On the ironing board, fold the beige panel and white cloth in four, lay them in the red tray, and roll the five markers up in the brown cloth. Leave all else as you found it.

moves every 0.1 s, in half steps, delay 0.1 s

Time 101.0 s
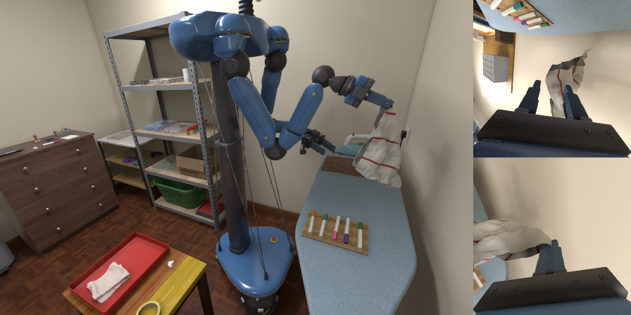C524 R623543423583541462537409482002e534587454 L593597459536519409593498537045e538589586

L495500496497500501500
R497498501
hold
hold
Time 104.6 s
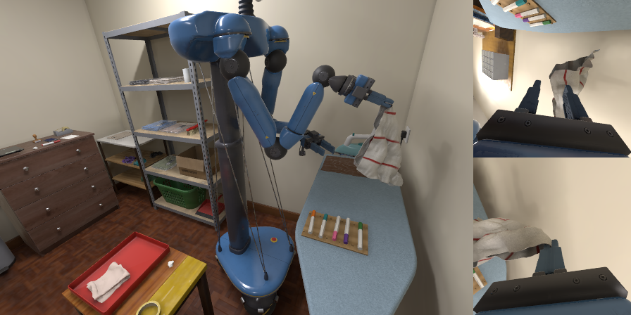C524 R624543424583541461537409482002e534587455 L592597458537517409593500537045e540589586

hold
hold
hold
hold
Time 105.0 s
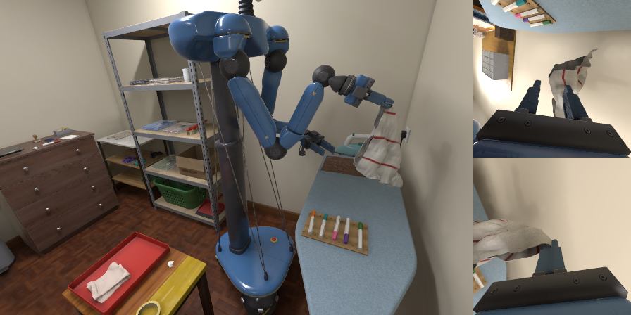C524 R624543424583541461537409482002e534587455 L592597458537517409593500537045e540589586

hold
hold
hold
hold
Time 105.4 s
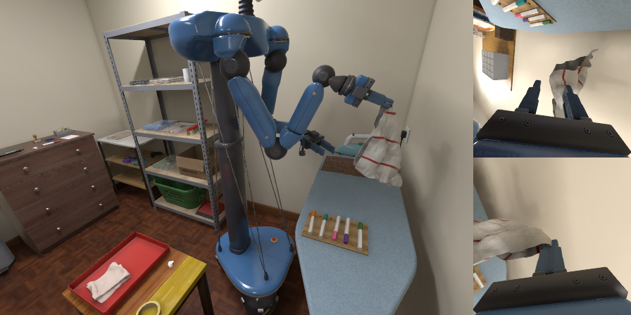C524 R624543424583541461537409482002e534587455 L592597458537517409593500537045e540589586

hold
hold
hold
hold
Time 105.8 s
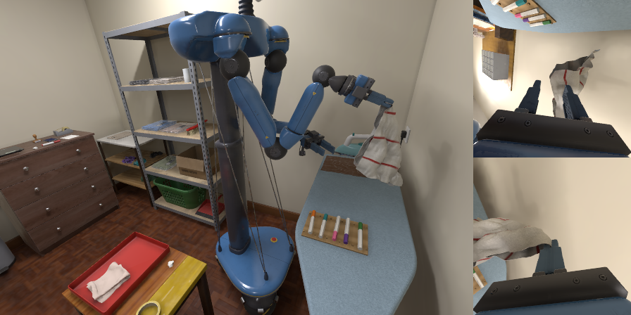C524 R624543424583541461537409482002e534587455 L592597458537517409593500537045e540589586

hold
hold
hold
hold
